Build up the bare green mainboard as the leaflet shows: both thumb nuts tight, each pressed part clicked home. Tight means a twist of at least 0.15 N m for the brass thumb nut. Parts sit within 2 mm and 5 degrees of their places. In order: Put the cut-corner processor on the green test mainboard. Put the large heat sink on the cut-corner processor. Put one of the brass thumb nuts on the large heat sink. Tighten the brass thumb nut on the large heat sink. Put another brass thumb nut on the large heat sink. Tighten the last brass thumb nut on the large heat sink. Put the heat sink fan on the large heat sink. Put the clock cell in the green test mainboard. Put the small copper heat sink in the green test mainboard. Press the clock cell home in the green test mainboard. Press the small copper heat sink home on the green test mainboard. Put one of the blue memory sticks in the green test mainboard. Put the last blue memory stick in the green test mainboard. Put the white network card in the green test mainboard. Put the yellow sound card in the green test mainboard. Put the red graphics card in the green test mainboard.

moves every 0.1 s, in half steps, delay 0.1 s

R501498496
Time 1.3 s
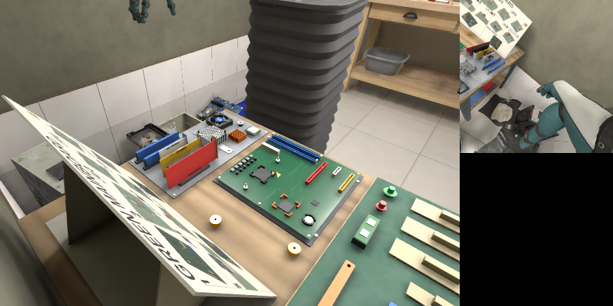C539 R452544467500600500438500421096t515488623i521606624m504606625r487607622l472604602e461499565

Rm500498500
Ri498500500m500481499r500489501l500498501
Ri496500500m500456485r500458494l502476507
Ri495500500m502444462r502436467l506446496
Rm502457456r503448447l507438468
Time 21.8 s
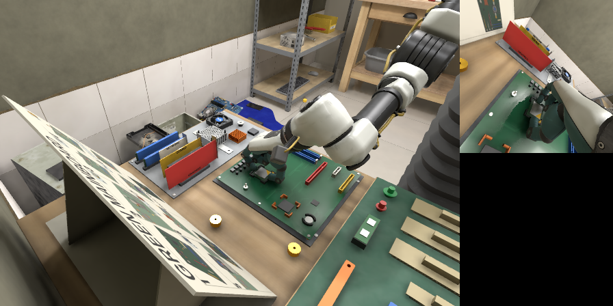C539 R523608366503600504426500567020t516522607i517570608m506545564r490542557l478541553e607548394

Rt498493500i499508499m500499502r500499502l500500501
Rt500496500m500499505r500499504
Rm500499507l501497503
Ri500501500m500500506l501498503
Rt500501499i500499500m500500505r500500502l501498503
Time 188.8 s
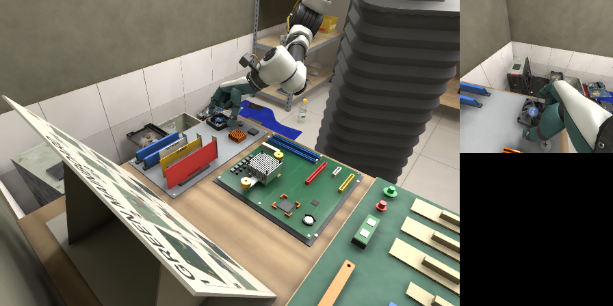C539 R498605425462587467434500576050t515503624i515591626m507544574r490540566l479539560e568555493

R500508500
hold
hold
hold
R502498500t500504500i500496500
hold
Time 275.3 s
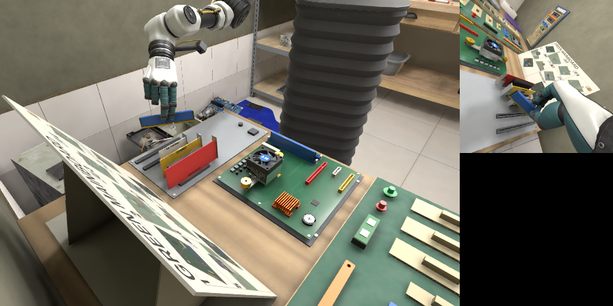C539 R470585396491593466521468408000t515539623i524554625m506553625r490543556l478542551e514545500

R504496501 B490560479
B490563478
B490565477
B490567477
B489568477
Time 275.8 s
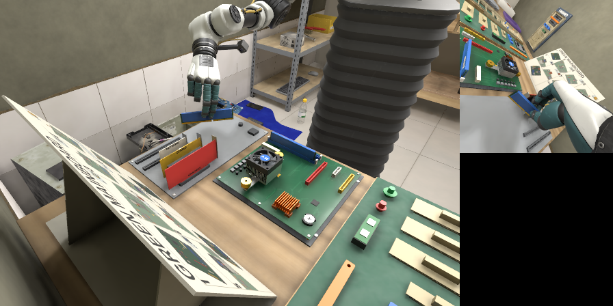C539 R496585400488593466514468406000t515539623i524554625m506553625r490543556l478542551e547545499

B489569477
B489568476
B490567477
B490565477
B490563478
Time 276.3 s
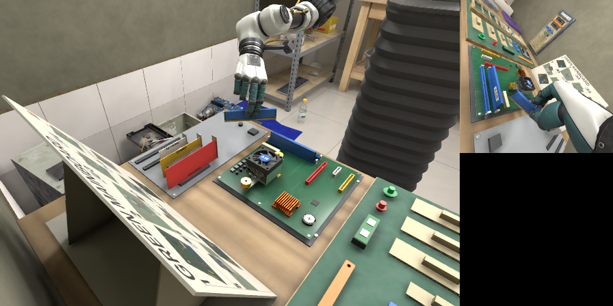C539 R525585401485593468505468405000t515539623i524554625m506553625r490543556l478542551e582545496

B490559479
B491556481
B492552482
B492549483
B493544485
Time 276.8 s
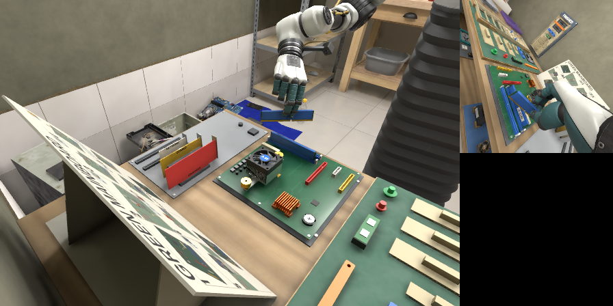C539 R546585400483593469499468405000t515539623i524554625m506553625r490543556l478542551e611545491

B494537488
B495532489
B495526491
B496520493
B498513495
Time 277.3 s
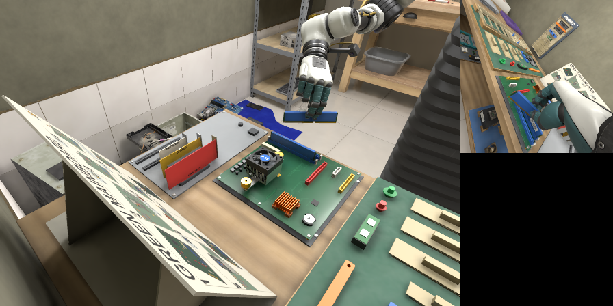C539 R558585399482593469496468405000t515539623i524554625m506553625r490543556l478542551e626545487

B499507497
hold
hold
hold
hold
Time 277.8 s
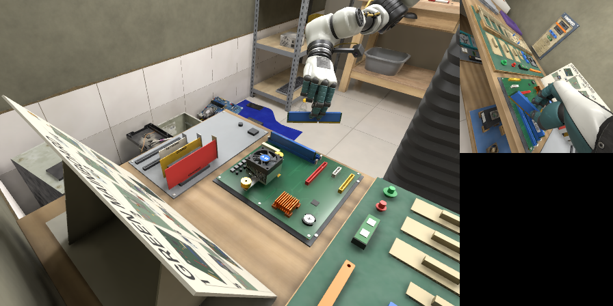C539 R558586399482593469495468405000t515539623i524554625m506553625r490543556l478542551e628545486

hold
R502492498500506500500
R497490496500512500500
R493492491502522502500
R488496488503528504500
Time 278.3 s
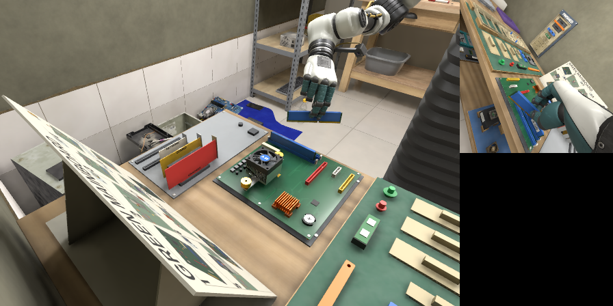C539 R557585398480594471489469406000t515539623i524553625m506553625r490543556l478542551e629546486

R486502486501536504500
R483508484501540504500
R483514484499542504500
R483516484499542506500
R486522486499538506500
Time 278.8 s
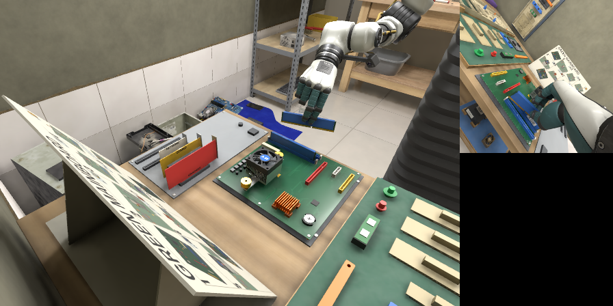C539 R552588395468593480458468415000t515539623i524554625m506553625r490543556l478542551e638551476

R488524488499534506500
R488526490497528507500
R491526491497522507500
R495526495499514504500
R499522496501508504500
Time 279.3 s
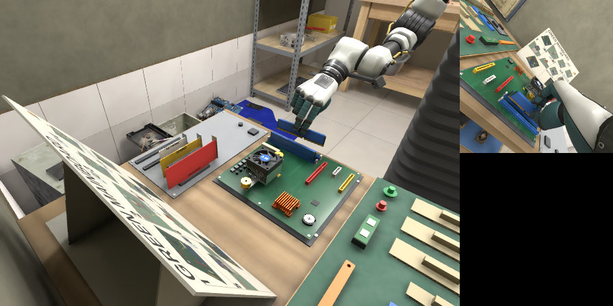C539 R549594393462591485445465424000t515539623i524553625m506553625r490543556l478542551e643553468

R502512500500504502500t508549463i493471482m498474482
hold
hold
R502496500
hold
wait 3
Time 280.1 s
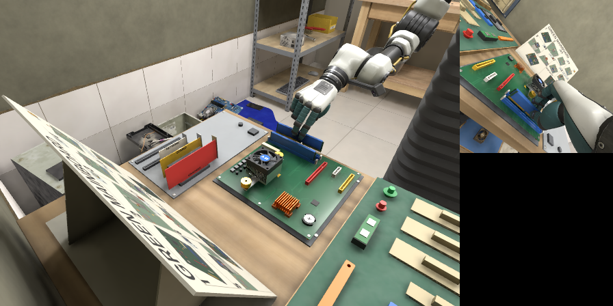C539 R549596393461591486444464425000t515539623i523553625m506553625r490543556l478542551e644553466

R502500500498502502500
R502504500499504504500
R502508502
R502506502500502502500
R502504500
R502504500
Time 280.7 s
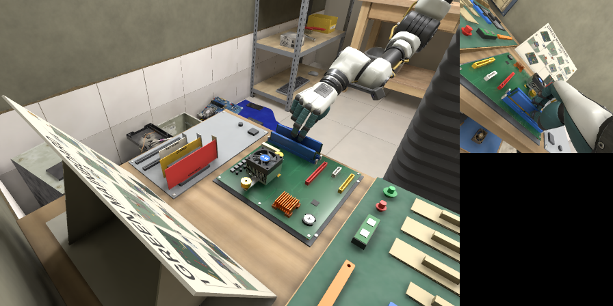C539 R549598393459590486443463427000t515539623i523553625m506553625r490543556l478542551e644554466

R502504500
R502506500
hold
hold
hold
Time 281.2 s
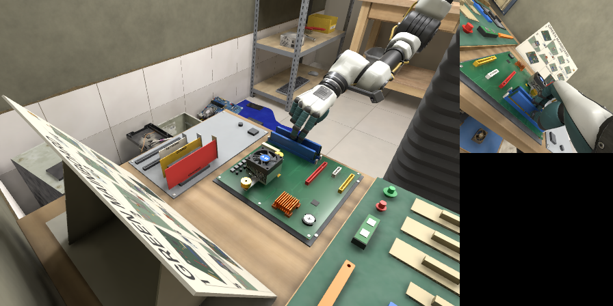C539 R549599393459590486443463427000t515539623i523553625m506554625r490543556l478542551e644553465

R504498501t503529486i496484493m499486492
R504496501t500499500i500499500m500499500
Rt500498500i501502500m500502500
R505494503t501496500i503503500m499503500
R505486503t500496499i501504499m499504499
R504476501502500500500t500497500
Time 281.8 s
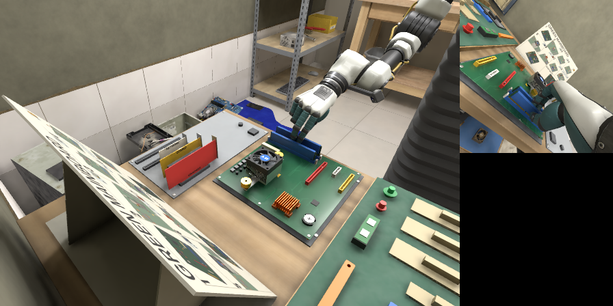C539 R549599393459590486443463427008t515535623i523558625m506558625r490543556l478542551e645554466

R499472496509502493500m500502500r500500501l500500501
R497480492518504483500r500499502l500499502
R492484489523506476500
R495490491523506476500r500500503l501499503
R497490494516504483500t500500501i500501501m500501500r500500504l500500503
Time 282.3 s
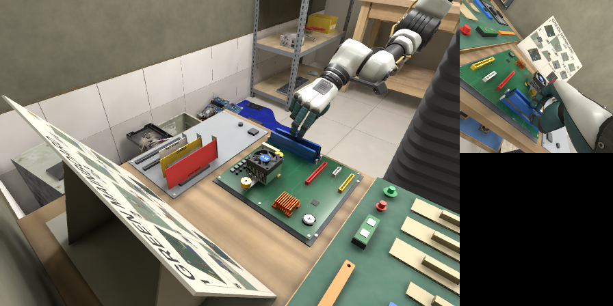C539 R548595392471596499437480425011t515533623i523559625m506560625r490542558l478541553e640550460

Rr500499503l500500503
Rr500500502l500500503
Rr500500502
Rr500500502
Rt500505500i500494500m500496500r500499504l501499503
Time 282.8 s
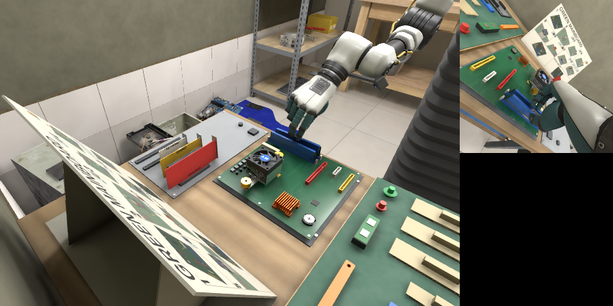C539 R548595392474597503436485425012t515533624i523560626m506560625r490542562l478540557e639549458

hold
Rt500505500i500494499m500496500l501499502
Rt500505500i500494499m500495500
R502500500t500504500
R504506501t500504500m500495500
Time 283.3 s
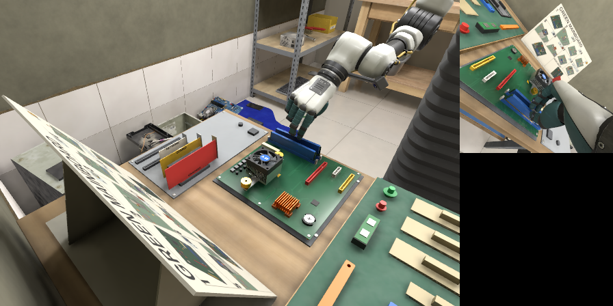C539 R548595392474597503436485425000t515539624i523553625m506555625r490541566l479539560e639549458

R504512501t501506498i500498499m500497499
R505516503t503526488i497488495m499488494r500500498l500500498
R505522503t507543472i494478488m498480486r500500497
R505528505t511551458i492472483m498474481l501500497
R505534505t510547464i493475485m499479484r500500497
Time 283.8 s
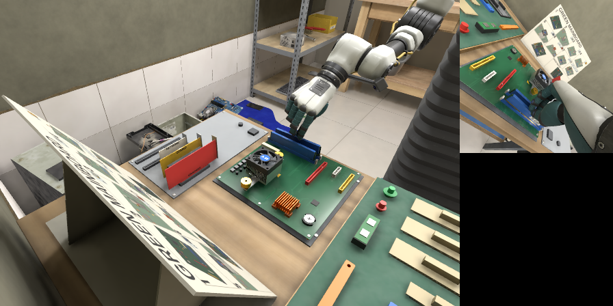C539 R548596392473596502436483425000t514545623i523549624m505548623r490541564l479539558e639549458

R505540505t509545466i493476486m498482487r500500497l501501497
R505544505t509545465
R505544505503500495500t509546464r500500497l500500498
Rt509546463i493475485m498482486l500500498
Rt510547462r500501497l500500498
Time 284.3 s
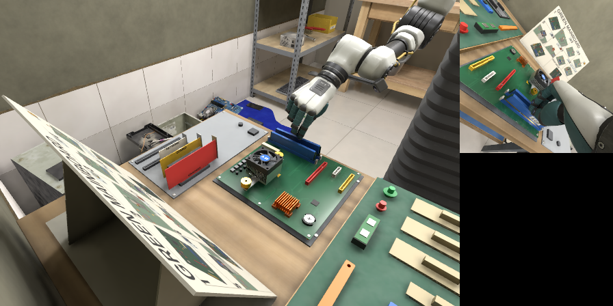C539 R548596392472596500436482426000t515545623i523549624m506546622r490541560l479540555e639549457

hold
Rt509545465i493476486m498483487r500501498l500501498
Rt508542470i494479488m499485489r500501499
R505542505t507538474i495481489m499487491
R505536505t506534479i495483491m499489493
R505526505t505530483i496486493m499491494r499500501l500500501
R505518503t504525487i497488495m500494496
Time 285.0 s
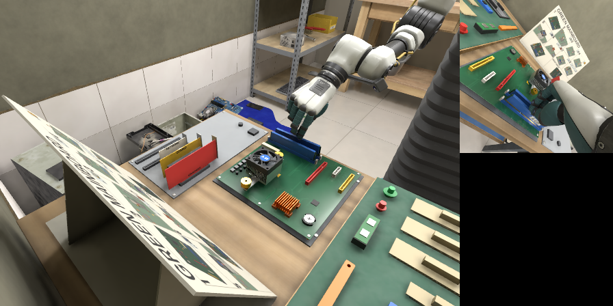C539 R548596392473596501436483426000t515545623i524549624m506546622r490542557l478541552e638549457

R507510503t503520490i497491496m500496497r500500502l501500502
R506502501t502515493i497493497m499498498r500500502l501499502
R506496499t500510496i498496498m498499500r500499502
R504494499t500509497i499494498r500499502l500499502
R504494499t501510497
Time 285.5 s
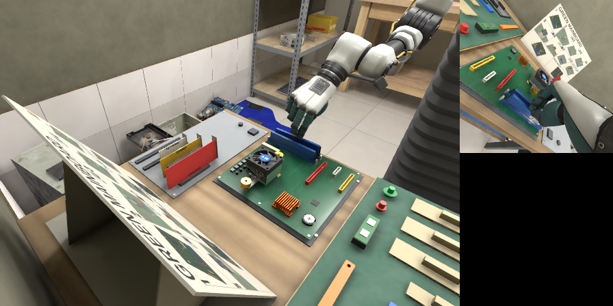C539 R548595392474597502436485425000t515545623i524550625m506549624r490541560l478540555e639549458

Rt501511496m500496498r500500502
Rt501512495i497493497r500500501
Rt501513495i497492497m500495498
Rt501514494m500495497
Rt501511495i497493497m500496498r500501498l501501498
Rt500502499i499497499m500501500r500500497
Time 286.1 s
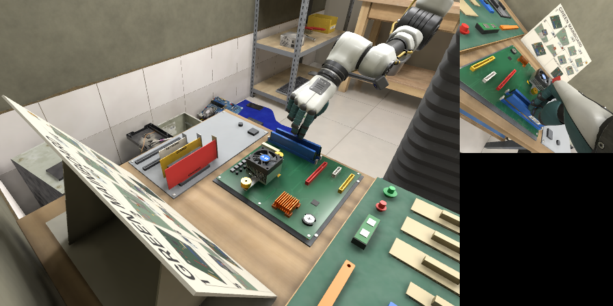C539 R548595392474597502436485425000t516545623i524551626m506549624r490541561l479540555e639549458

Rt500500499i499498499m499502501r500500497l501501498
Ri500498499r500500499l500500499
Rt501501499i500499499l500500501
Rm500501501r500500501
Ri500499500
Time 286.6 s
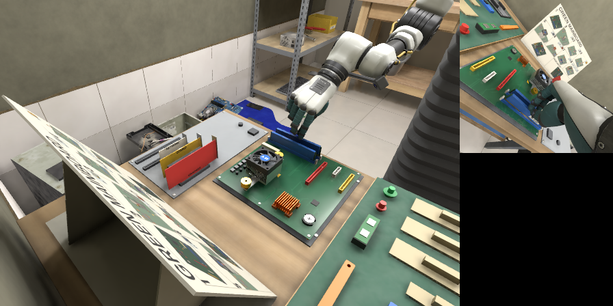C539 R548595392474597502436485425000t516544623i525551625m505550624r490541560l478541554e639549458

hold
hold
hold
R502502500
R504506501
R504506501
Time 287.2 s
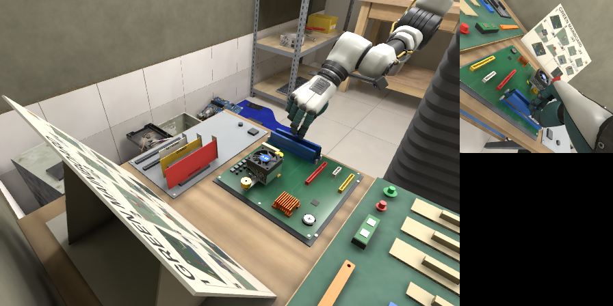C539 R548595392474597502436484425000t516544623i525551626m505550625r490541560l478541554e639549458

R504506501
R502506502
R501506504t500501499r500500501
R499506506
R499506506
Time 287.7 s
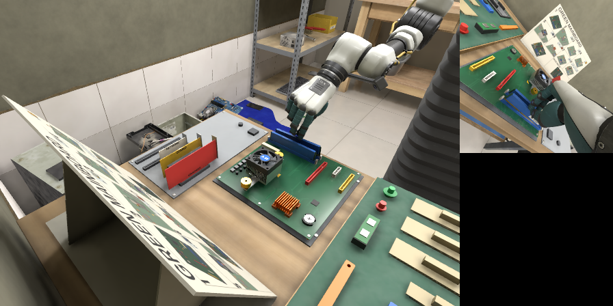C539 R548595392474597502436484425000t516543623i525550625m505550625r490541561l478541555e639549458

R499506506
R499506506
hold
hold
hold
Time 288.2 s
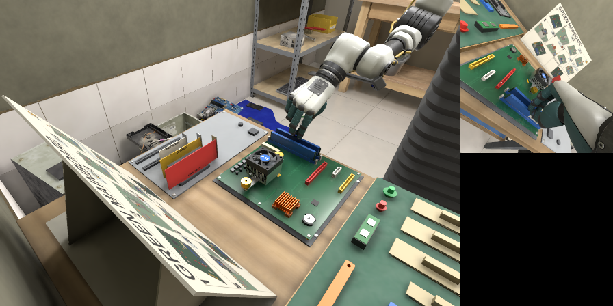C539 R547596393474597502436484425000t516543623i525551626m505550625r490541561l478541555e638549458

hold
Rm501500500
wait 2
R502508502
R503514504
R505520503
R505524505t501506499i499497499m499498499l500499501
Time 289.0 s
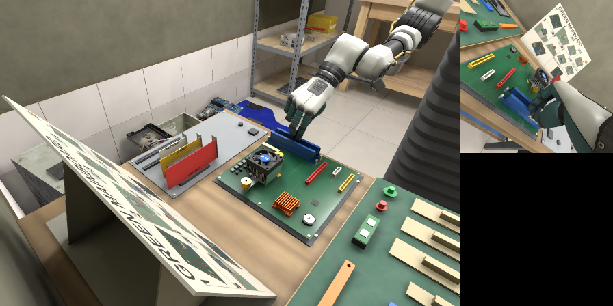C539 R547596393474596501436483425000t516543623i525550625m506550625r490541561l478541555e638549458

R505530505t500505499r500500501
R505536505r500500502l501499502
Rt501505499
Rt501504499
Rt501506499i498497499
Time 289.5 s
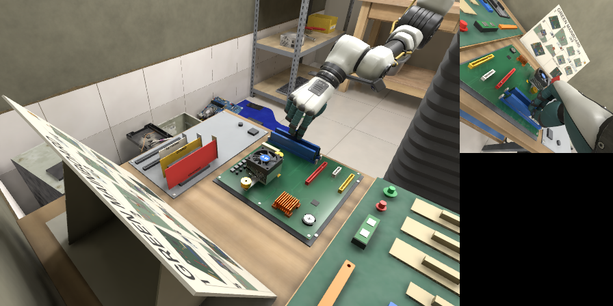C539 R548596393473596501436482425000t515545623i524550626m505550625r490541563l479539557e638549458

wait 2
R503528504
R503520504
R503512504
R502504502
R502496502
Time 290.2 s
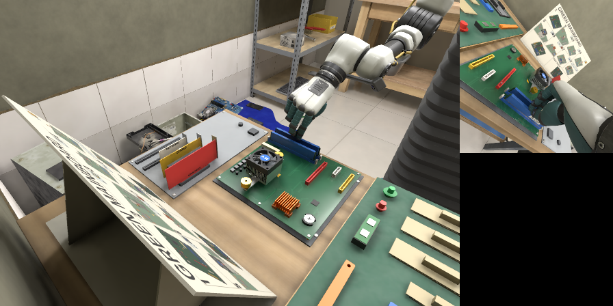C539 R548596393474597502436484425000t515545624i524551626m505550625r490541563l479539557e638549458

R502490500m501498499
R502490500t501506498i499495498
Rt501507498m500497499
Rt501509497i498494498m500496498
Rt501510496i498494497
hold
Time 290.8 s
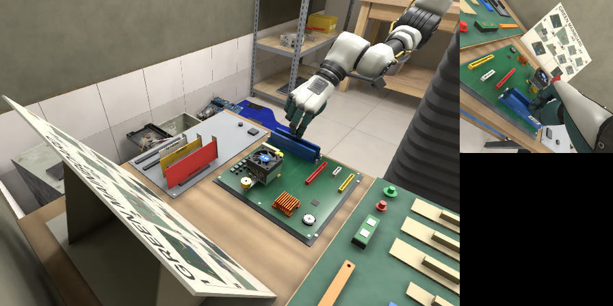C539 R548595393474597502436485425000t516545624i524551626m506551625r490541563l479539557e638549458

Ri498493497m499495497
Rm499496498r500500497l500500498
Rt500501499i499497499m499499499
Rl500500498
Rt500501499m500499500l500501499
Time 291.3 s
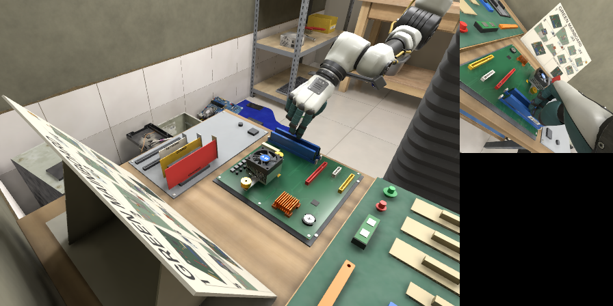C539 R548595393474597502436485425000t515544623i524551625m506551625r490541560l479540554e638549458

Rt500501499i500498499m500499500
Rm500499500
R502498502m500500499
R502504502r500500501
R502508502i499498500
R504512501
R505514503
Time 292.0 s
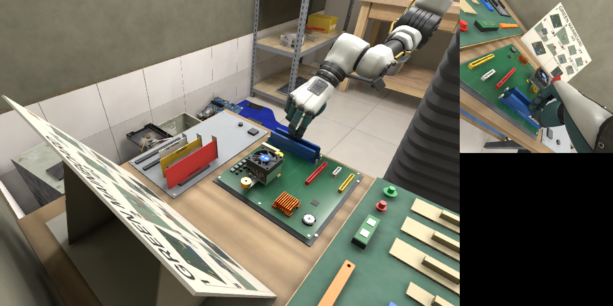C539 R548596393474597502436484425000t515544623i524550626m506551624r490541561l479540554e638549458

R505520503t501509497i498495498m500496499l500500501
R505524505t501513496i498493497m500494498
R505530505t501507498i499496498m500497499r500500501
R503536506t501506499l501499501
R503542506i499496499m500498499r500500502l501499502
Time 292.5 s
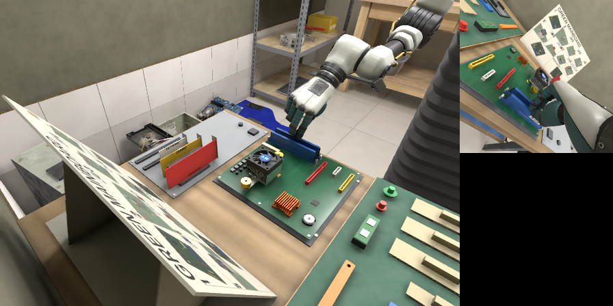C539 R548596393473596501436482425000t515544623i524550625m506550625r490541561l478540555e638549458

R503544506
hold
hold
hold
R503534506
R503524504
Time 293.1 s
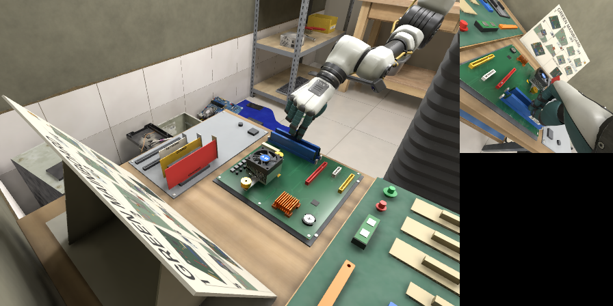C539 R548596393473596501436482425000t515545624i524550626m506551625r490541563l479539557e638549458

R503516504
R503506504
R502496502
R502488500
R504488499t500505499i499497499m500498499
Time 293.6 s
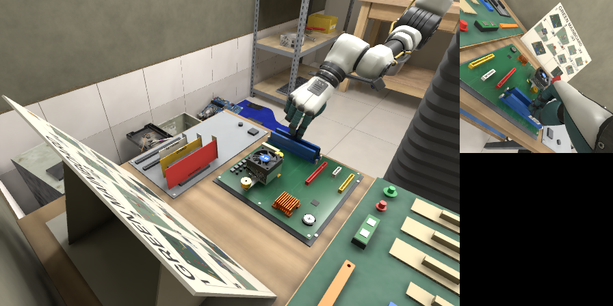C539 R548596393475597502435485425000t515544624i524550626m506551625r490541563l479539557e638549458

Rt501506498i498497498
Ri498496498m500497498
hold
Rt501510496i498493497m500495497
Rt501512495i498492497m500494497
Rt501509497i498494498m500495498r499500497l500500498
Rt500502499i499497499m500498499
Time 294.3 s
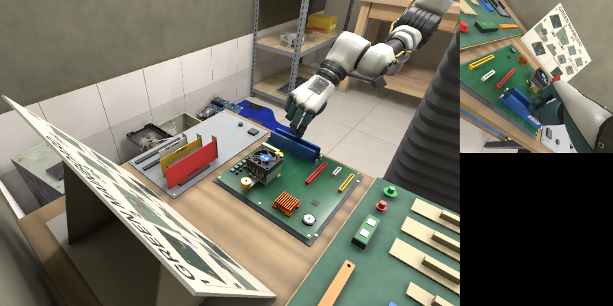C539 R548595393474597502436485425000t516546624i524551626m507551625r490541562l479539556e638549458

Rt500500499i499498499m499499500l500500498
Rl500501499
hold
hold
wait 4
R504480499500498500500
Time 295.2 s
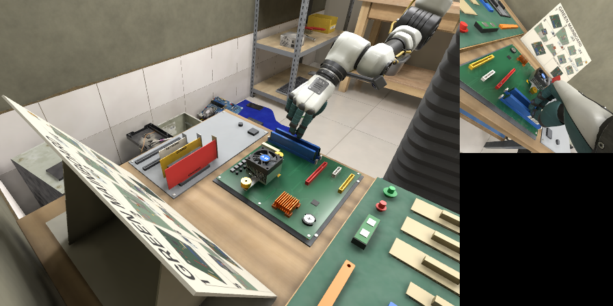C539 R548595393474597502436485425000t515544623i524551625m506551625r490541560l478540555e638549458

R506462499500496500500t500499500i500501500m500502500r500500501l501500501
R514444496498486502500t500493501i501506501m500507501r500499503l500500502
R523440493496476503500t500489501i502510501m500511501r501498504
R531444489494466503500t500489501i500509500l500500502
R535452489494460503500r500500502l500500502
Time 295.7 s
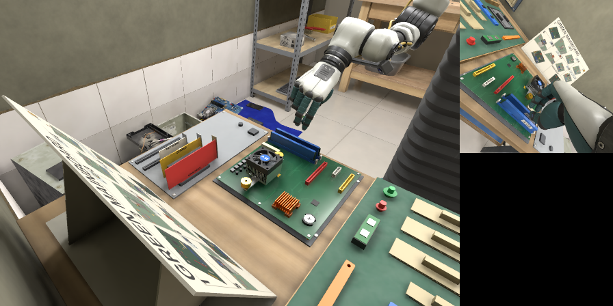C539 R551585391473596497447482417010t515535624i525560626m506560626r490539564l478540557e638550463

R537462488495458505500t500497500i499502499m500501499r500500502
R538468486495458507500r500501502l501499502
R536476486495462507500t500501500i499499500m501499499l500499501
R532482487497464507500l501499501
R529490492497468507500
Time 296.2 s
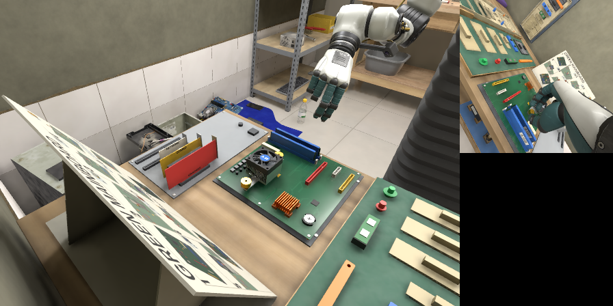C539 R559578388471594484477477405014t515532624i524561626m506561625r491540566l478539559e636550469

R525494492497474507500
R519502493497480505500
R515506494498486502500
R510506499498492502500
hold
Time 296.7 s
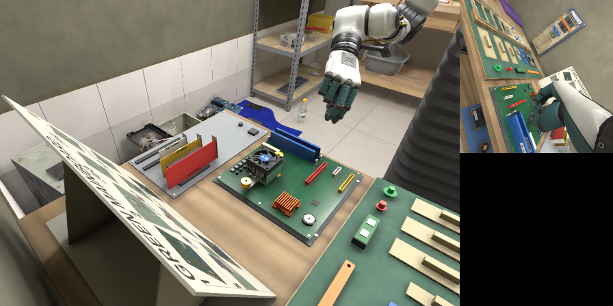C539 R563579386471593478493475403013t515533624i523561626m507561625r491540566l479539559e636550472

hold
hold
R502498500 B500499500
B501495502
B502489504
B503484506
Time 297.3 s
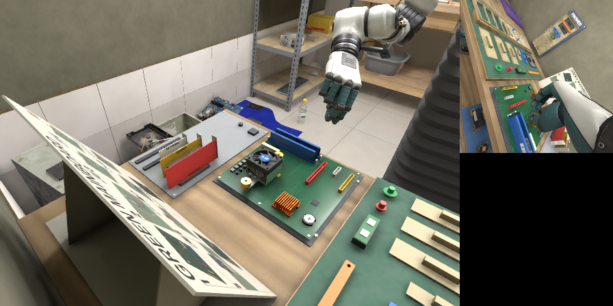C539 R562579386470593478494475403013t515533624i523561626m507561625r491540566l479539559e634550473

B504478507
B505473509
B506467511
B507463513
B508458514
